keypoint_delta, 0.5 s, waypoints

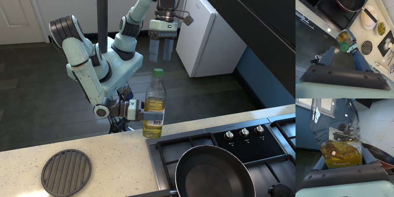R 100 649 482, 100 -1 -3, -3 -47 -88, 81. L 83 459 581, -1 88 -47, -74 -32 -59, 62. Camera 1702, 6 76 64, 100 -8 0

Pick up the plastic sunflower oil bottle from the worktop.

R500499500499498496499502504 L499510496504502504495498496
